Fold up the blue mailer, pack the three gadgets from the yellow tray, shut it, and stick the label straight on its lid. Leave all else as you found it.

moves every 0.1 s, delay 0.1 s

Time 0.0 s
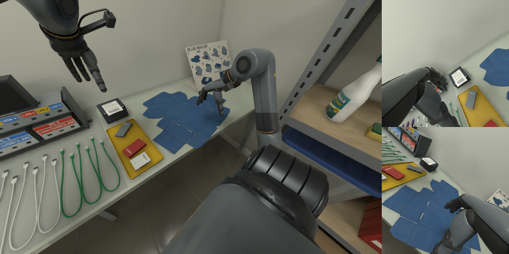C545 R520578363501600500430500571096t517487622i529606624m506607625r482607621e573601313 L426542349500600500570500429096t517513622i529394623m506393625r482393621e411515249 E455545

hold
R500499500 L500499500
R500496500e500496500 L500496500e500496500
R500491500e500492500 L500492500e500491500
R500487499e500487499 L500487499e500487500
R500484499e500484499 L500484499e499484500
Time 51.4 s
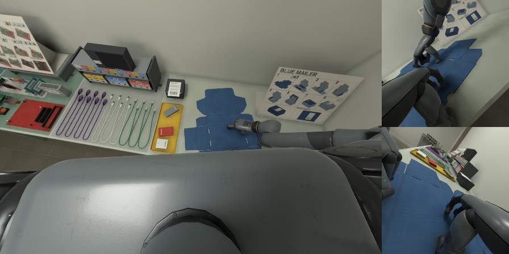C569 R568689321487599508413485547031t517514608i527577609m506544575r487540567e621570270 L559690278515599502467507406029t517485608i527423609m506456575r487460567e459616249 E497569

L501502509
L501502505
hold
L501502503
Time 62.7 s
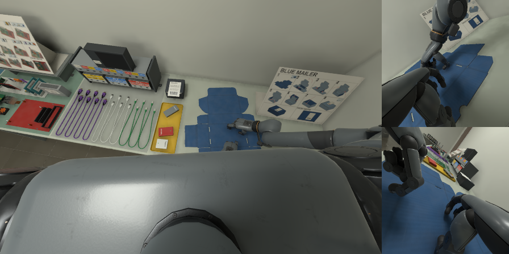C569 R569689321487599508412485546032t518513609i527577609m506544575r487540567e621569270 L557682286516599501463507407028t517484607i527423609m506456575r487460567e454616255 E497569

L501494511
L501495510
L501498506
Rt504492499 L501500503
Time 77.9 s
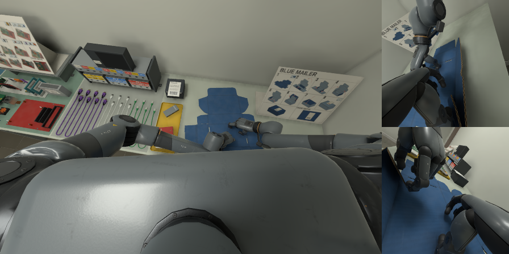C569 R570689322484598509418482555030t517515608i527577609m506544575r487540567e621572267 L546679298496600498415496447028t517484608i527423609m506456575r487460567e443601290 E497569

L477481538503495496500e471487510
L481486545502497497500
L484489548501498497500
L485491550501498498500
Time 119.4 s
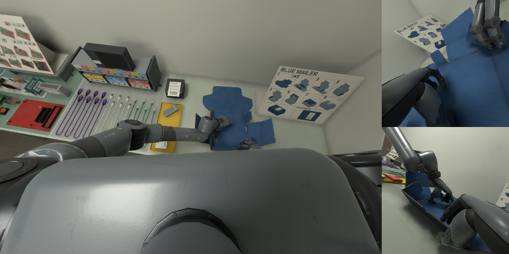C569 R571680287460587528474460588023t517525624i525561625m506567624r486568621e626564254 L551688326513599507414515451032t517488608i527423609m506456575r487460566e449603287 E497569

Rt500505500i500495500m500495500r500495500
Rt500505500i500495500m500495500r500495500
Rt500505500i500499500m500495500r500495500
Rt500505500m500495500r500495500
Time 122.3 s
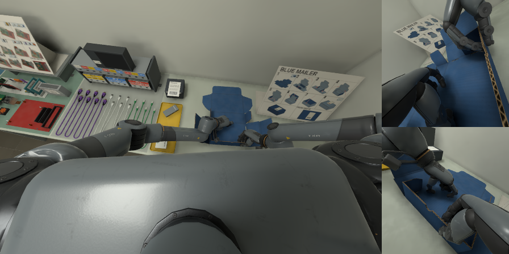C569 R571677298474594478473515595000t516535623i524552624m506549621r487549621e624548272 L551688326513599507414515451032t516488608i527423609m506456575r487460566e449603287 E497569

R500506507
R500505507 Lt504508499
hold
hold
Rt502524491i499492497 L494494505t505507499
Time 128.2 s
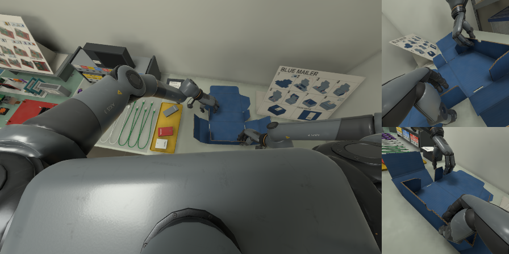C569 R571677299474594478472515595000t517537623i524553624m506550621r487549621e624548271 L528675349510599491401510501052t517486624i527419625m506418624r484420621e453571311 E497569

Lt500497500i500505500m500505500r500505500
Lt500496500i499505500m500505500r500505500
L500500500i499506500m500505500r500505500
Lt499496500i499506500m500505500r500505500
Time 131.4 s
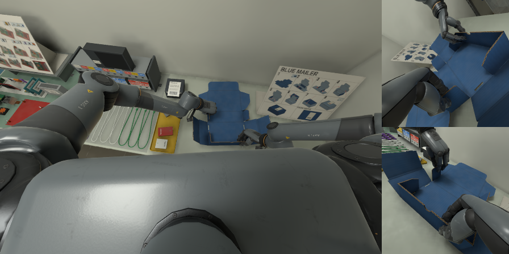C569 R571677298473594477472515595000t517537623i524553624m506550621r487549621e625548271 L528672342510596527401509505000t516461623i524448625m506447623r487452621e432576308 E497569

L500504477519501500500
Rt500521492i500494498m500494497 L501507474518501501500i498522489
L502513472517501501500
L502521471516501502500
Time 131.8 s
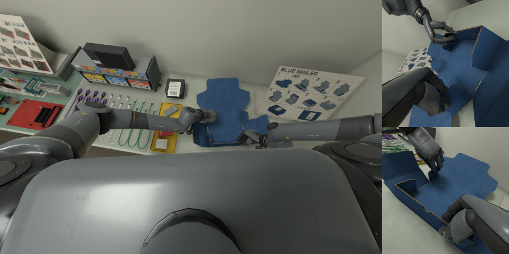C569 R571677298474594477472515595000t516537623i524552624m506550621r487549621e625548271 L528672335510585552401507507000t516461623i524448625m506447623r487452621e423592294 E497569

L501528473514499502500t507471486i498520491
L499534477511499502500
L497532485505500503500t509472486i498521490r501508496
hold
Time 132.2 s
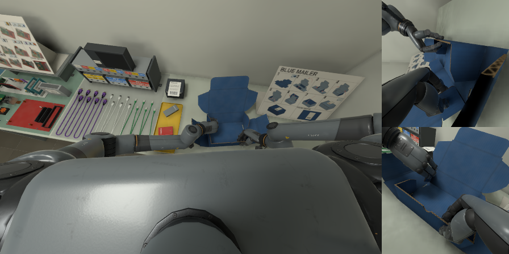C569 R571678299474594478472515595000t516537623i524553624m506550621r487549621e625548273 L529676327508570571400505507000t511460622i524446626m506447623r487448622e424607275 E497569

hold
R502506504
R502506504
L497515503498499501500
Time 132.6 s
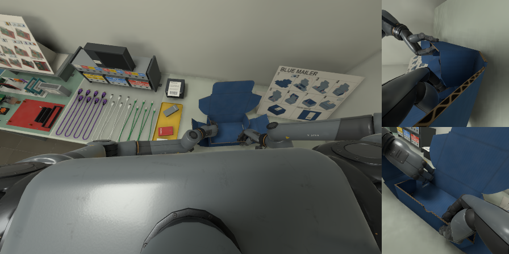C569 R571677299474594478472515595000t516537623i524553624m506550621r487549621e625548273 L529677325507568573400503507000t511460621i524446625m506447623r487450622e424609272 E497569

L497517501501497501500e507505490
R502505504 L497518499504495501500
L497519497505494501500
R502506504 L497519497505494501500t510472487r501506497
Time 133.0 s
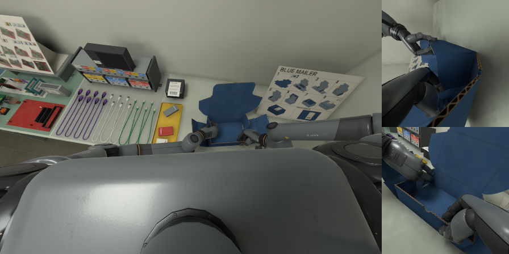C569 R571678299474594478472515595000t516537623i524553624m506550621r487549621e625549273 L529678324504563577400503503000t511460621i524446625m506447623r487449622e426611267 E497569

L497518497505494501500
R502505504 L496516499503496501500
L497514501500498501500
hold
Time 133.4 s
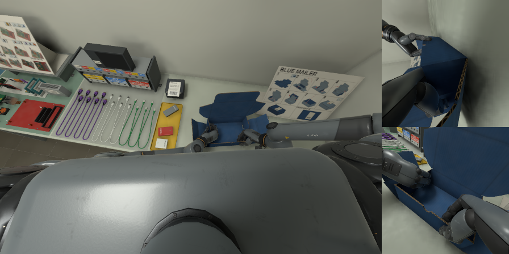C569 R571678299474594478472515595000t516537623i524553624m506550621r487549621e624549273 L529680322497554584400503495000t511460621i524447625m506447623r487448622e430614262 E497569

hold
Rt501520492i500493497m500493495
L497511502498500501500
L497512501499500501500
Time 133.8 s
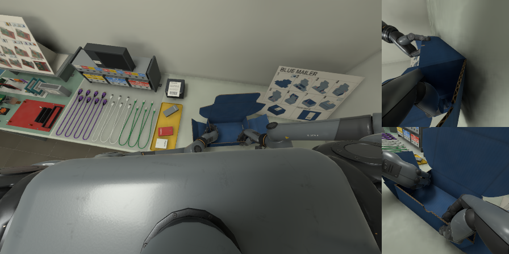C569 R571678299474594478472515595000t516537623i524553624m506550621r487549621e624549273 L529681321497554584400503494000t511460621i524447625m506447623r487448622e430614262 E497569

L497513501
hold
L497513501499500501500
R502506504
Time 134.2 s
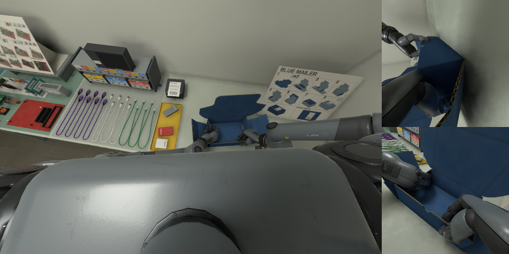C569 R571678299474594478472515595000t516537623i524553624m506550621r487549621e624549272 L529681321497553585400503494000t511460621i524447625m506447623r487448622e430614262 E497569

hold
R502505504
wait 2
Rt501512496i500497499m500496498
Rt500501500i500499500m500499500
Rt500499500i500501500m500501500r500501500
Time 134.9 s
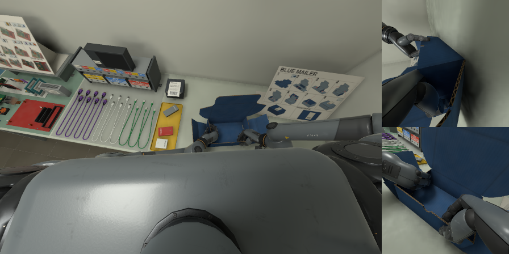C569 R571678299474594477472515595000t516537623i524552624m506550621r487549621e624549273 L529681321496553585400503494000t511460621i524447625m506447623r487448622e431614262 E497569

Rt500499500i500502500m500502500r500502500
Rt500499499i500503500m500503500r500503500
Rt500499499i500503500m500504500r500504500
Rt500493499i501510500m500510502r499511500 L496512502
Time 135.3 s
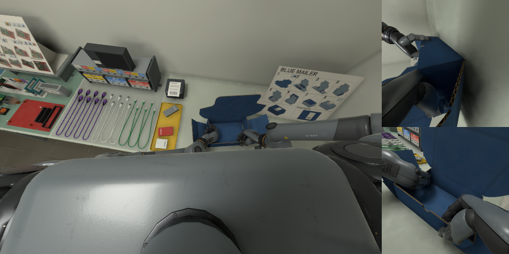C569 R571679299474594478472515595003t516533623i524554624m506551620r487551621e624549272 L529681321497553585400503494000t511460621i524447625m506447623r487448622e430614261 E497569

Rt500486500i501515501m500515503r498522501
Rt500480500i502519501m500520503r498524500
Ri502518500m500516502r499516500
Rt500491500i501512500m500514501r499510499
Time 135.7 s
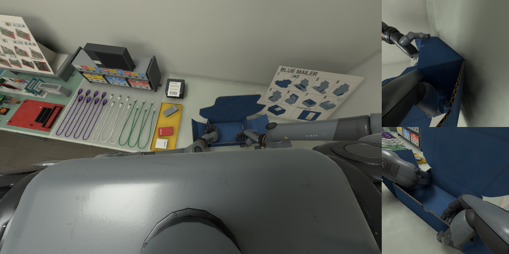C569 R571679299474594478472514595030t516521623i525569625m506566623r485570622e624549272 L529681321497553585400503494000t511460621i524447625m506447623r487448622e430614261 E497569

Rm500509501r499506499
hold
Rr500502500
hold
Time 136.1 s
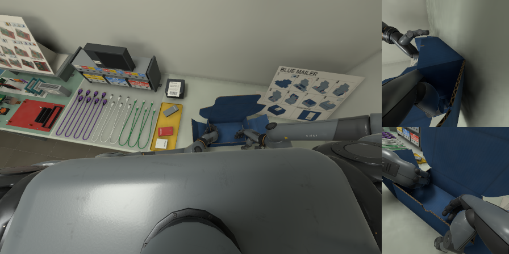C569 R571679299474594478472514595052t516512623i527580625m506580625r484581621e624549272 L529681321497553585400503494000t511460621i524447625m506447623r487448622e430614261 E497569

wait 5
R500492501502498500500
R500473500505494501500
R502461500508490502500
R507462502510488501500
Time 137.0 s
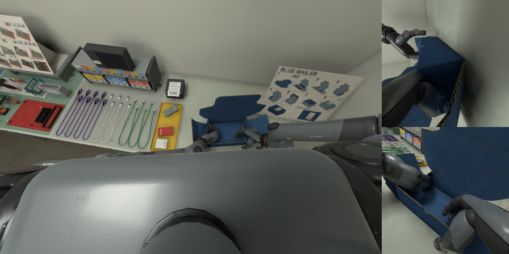C569 R571674299475595480468511594052t516512623i527580625m506581625r484581621e625545269 L529681321497553585400503494000t511460621i524447625m506447623r487448622e430614261 E497569

R512469505510487500500
R519479509509488498500
R523488511509488497500
R526491513510488497500
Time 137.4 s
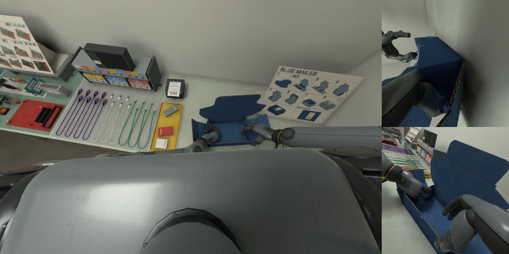C569 R577660301478597490451498587052t516512623i527581625m506581625r484581621e627534258 L529681321497553585400503494000t511460621i524447625m506447623r487448622e430614261 E497569

R527490514511487497500
R530490514512486496500
R531491513512486496500
R537492514512487496500
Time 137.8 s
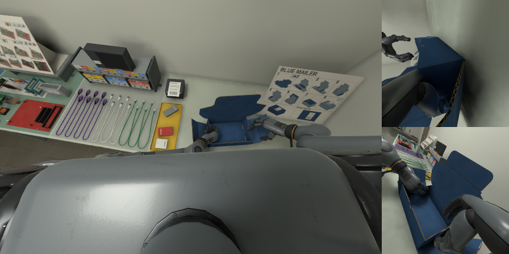C569 R589656306484599502435488575052t516512623i527581625m506581625r484581621e626531255 L529681321497553585400503494000t511460621i524447625m506447623r487448622e430614261 E497569

R544495516512487496500
R549499516511488497500
R551502515509490498500
R552505515508491498500
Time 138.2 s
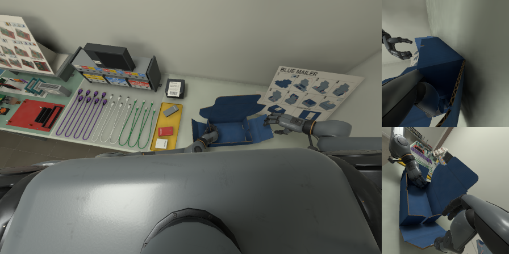C569 R607653312488598517421480558052t516512623i527581625m506581625r484581621e627532255 L529681321497553585400503494000t511460621i524447625m506447623r487448622e430614261 E497569

R552507515508491498500e502528510
R539521513507492500500e499539515
R520538510506494502500
R505550505504495503500
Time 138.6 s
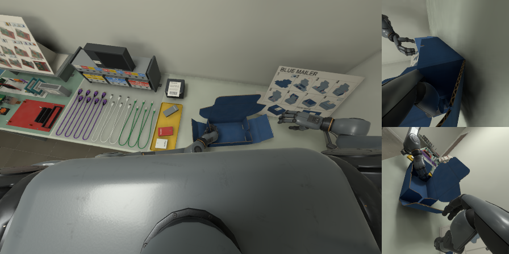C569 R627657317486596526414475545052t516512623i527581625m506581625r484581621e627544259 L529681321497553585400503494000t511460621i524447625m506447623r487448622e430614261 E497569

R497551503503495504500
R486533503503493505500
R476508502503490506500
R473490502502488505500
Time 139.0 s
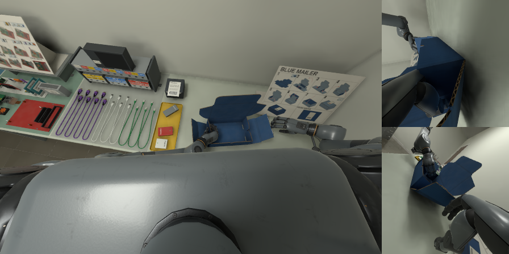C569 R625675318475592529413466535052t516512623i527581625m506581625r484581621e622568264 L528681321497553585400503494000t511460621i524447625m506447623r487448622e430614261 E497569

R472484503501488504500
R472484504500487504500
R471486504500486503500
R469489504500487502500
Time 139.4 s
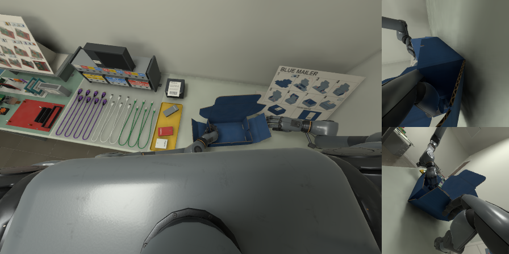C569 R613669319464590526410459517052t516512623i527581625m506581625r484581621e623565266 L529681321497553585400503494000t511460621i524447625m506447623r487448622e430614261 E497569

R468492503500489501500
R467495501499490501500
R467498501499492501500
R468502501500494502500e498498507
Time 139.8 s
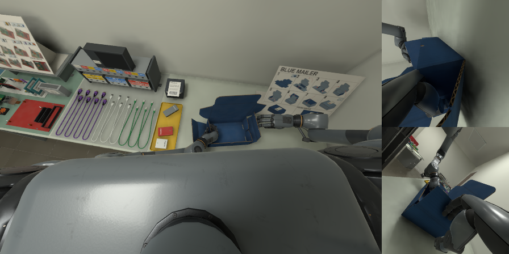C569 R599665319459589519409458501052t516512623i527580625m506581625r484581621e624561268 L529681321497553585400503494000t511460621i524447625m506447623r487448622e430614261 E497569

R469505501500496503500
R474510502499496504500i500502500
R481515502499496504500i500504500
R489513502500497503500
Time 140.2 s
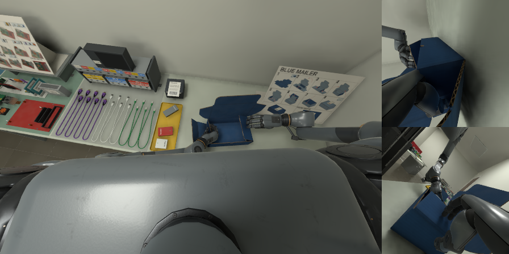C569 R586667318454587515411454495051t516512623i526578625m506581625r484581621e622562271 L529681321496553585400503494000t512460621i524447625m506447623r487448622e430614261 E497569

Ri500503500
R499503502i500502500
hold
hold
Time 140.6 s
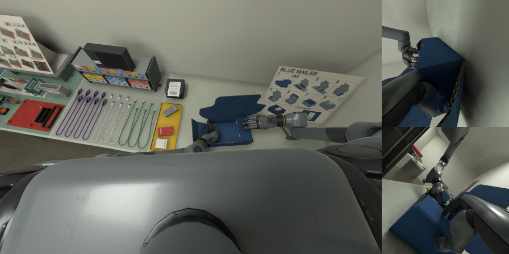C569 R583670318451586514413451492053t516512623i527582625m506581625r484581621e621566273 L529681321497553585400503494000t512460621i524447625m506447623r487448622e430614261 E497569

R500507500500501499500t500504501i500497500m500496500r500497500
R501512499499502498500t500505501i500495500m500495500r500495500
R501515499499501497500t500505500m500495500
R502517501499500495500t500504500i500499500m500498500r500495500
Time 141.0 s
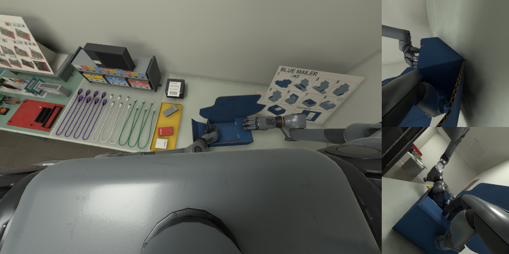C569 R583673318452587515412453494048t516516624i527580625m506579625r485578621e620568272 L529681321497553585400503494000t512460621i524447625m506447623r487448622e430614261 E497569

R501518502498499493500t500504500m500500499r500495500
R501517502497499491500t500504500i500502500m500501500r500495500
R500516503497499488500t500504500r500495500
R500515503497499486500t500504500r500499500
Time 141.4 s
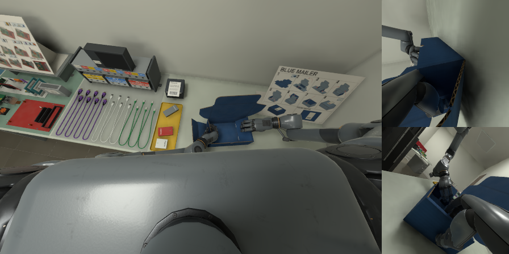C569 R584680317462592512408462494043t517520624i527581625m506579625r485574621e619570274 L529681321497553585400503494000t512460621i524447625m506447623r487448622e430614261 E497569

R501512503496499485500t500504500
R502510503496499485500t500504500
R502508502496499486500t500504500r500499500
R502506502497500488500t500504500r500499500
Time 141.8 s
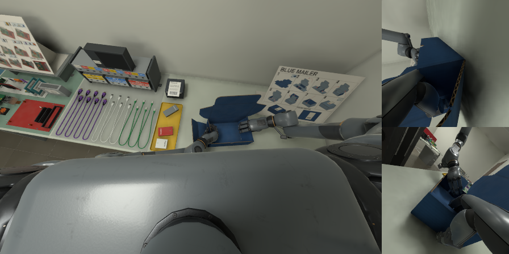C569 R584684318482598507402483493039t517525624i527581625m506579625r485576621e619567276 L529681321496553585400503494000t512460621i524447625m506447623r487448622e430614261 E497569

R502504502499500491500t500504500
R503504502500500493500r500499500
R503503502t500503500
R503502502499501498500t500503500r500499500
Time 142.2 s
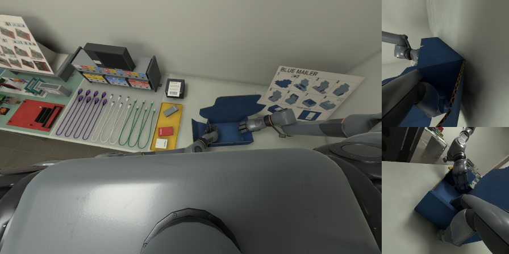C569 R586686318495600507400496493035t517529624i527581625m506579625r485576621e620564278 L529681321496553585400503494000t512460621i524447625m506447623r487448622e430614261 E497569

R504502502t500503500
R504502502499500500500t500503500
Rt500503500r500499500
Rt500503500
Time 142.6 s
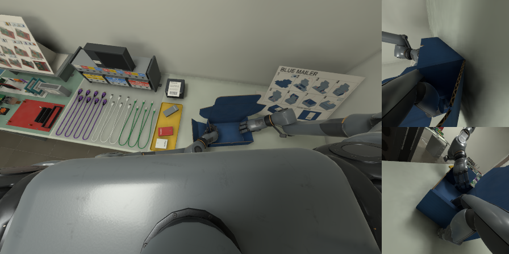C569 R587686318496600506400496493032t517532624i527581625m506579625r485577621e620563278 L529681321496553585400503494000t512460621i524447625m506447623r487448622e430614261 E497569

Rt500503500
Rt500503500
Rt500503500
Rt500503500
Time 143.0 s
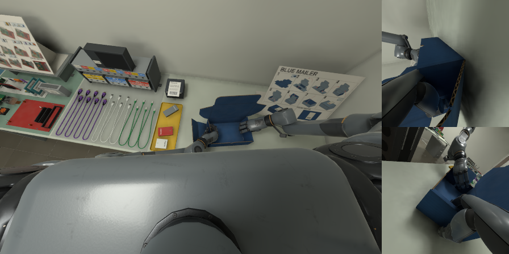C569 R587686318496600506400496493028t517536624i527581625m506579625r485577621e620564278 L529681321497553585400503494000t512460621i524447625m506447623r487448622e430614261 E497569

Rt500503500
Rt500503500
Rt500503500
Rt500503500
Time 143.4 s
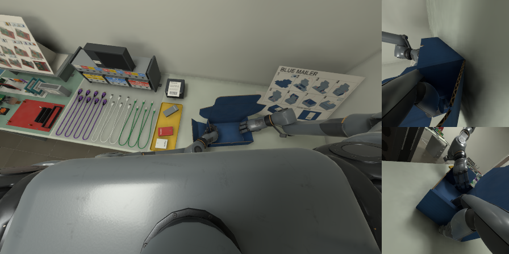C569 R587686318496600506400496493025t517539624i527581625m506579625r485577621e620564278 L529681321497553585400503494000t512460621i524447625m506447623r487448622e430614261 E497569

Rt500502499i500498500m500498499
Rt501511496i499492500m500495499r500498499
Rt503521490i499485498m500491498r500496499
Rt504527486i499483497m500490498r500495499
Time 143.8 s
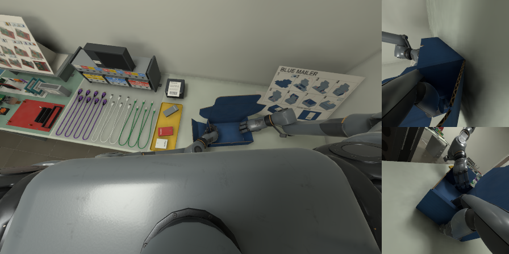C569 R587686318496600506400497493017t517543623i526577625m506577624r485577621e620564278 L529681321496553585400503494000t512460621i524447625m506447623r487448622e430614261 E497569

Rt504524487r500495499
Rt504523488m500492498r500495499
Rt504521489i499491498m500494499r500497500
R497500501t504522489i499490498r500497500
R499500501t504523488i499490498m500494499
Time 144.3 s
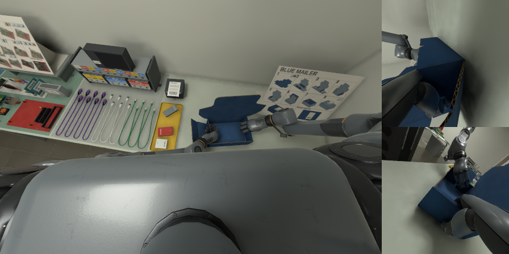C569 R588686318496600506400497493005t517549620i526569623m506570623r485572620e619564278 L528681321496553585400503494000t512460621i524447625m506447623r487449622e430614261 E497569

Ri499489497r500497500
Ri499488497m500492498
Rt505523488r500496499
Rr500495499
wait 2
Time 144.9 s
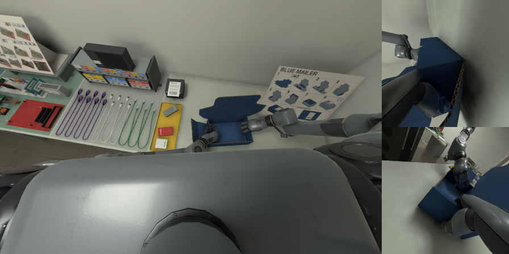C569 R588686318496600506400496493004t517550621i526570624m506571624r485571621e619564277 L528681321496553585400503494000t512460621i524447625m506447623r487449622e430614261 E497569

R500500502
R501500502
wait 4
Rt505522488
hold
R500501503
hold
hold
R500500502501501500500t504519490i499488497
R501503501506501502500t503516493i500490498m500493498
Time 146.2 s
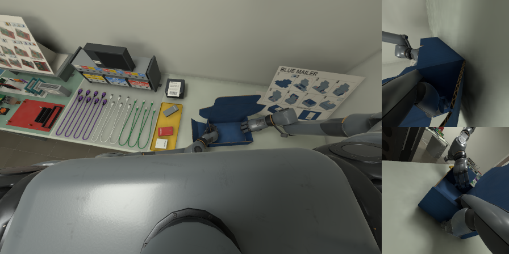C569 R588686318496600506400496493004t517550621i526570624m506571624r485571621e619564278 L529681321496553585400503494000t512460621i524447625m506447623r487449622e430614261 E497569

R502506500510501504500t503513494i500492498m500494498r500496499
R502507499513502505500t503512494i500493498m500495498
R502508499515502505500t503511495i500494499
R503508499516502505500t503510495i500495499
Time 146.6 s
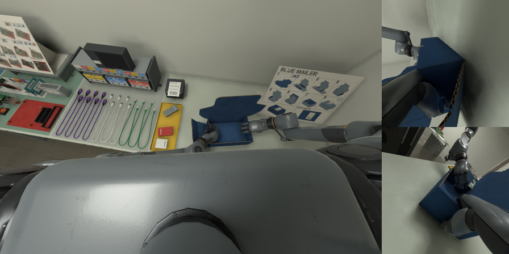C569 R588687318490598518401491494004t517550621i526570623m506571624r485572621e621566272 L529681321496553584400502494000t512460621i524447625m506447623r487448622e431614261 E497569

R503508499516502505500t503509496i500496500m500496498
R504508499515502505500r500496499 L497512501
R505508499514502504500t502510496i500498500m500497499
R505508499509501502500t501514494i500497500r500497500
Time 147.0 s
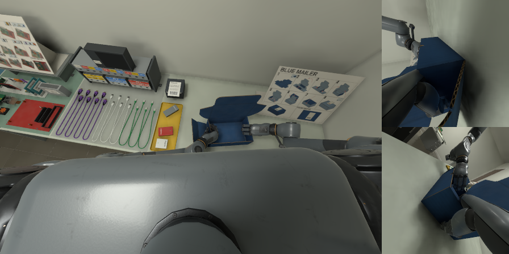C569 R588687318483590539401484494006t518548622i526568623m506570624r485572621e623569263 L529681321496553584400503494000t512460621i524447625m506447623r487448622e431614261 E497569

hold
hold
hold
R505508499504498502500
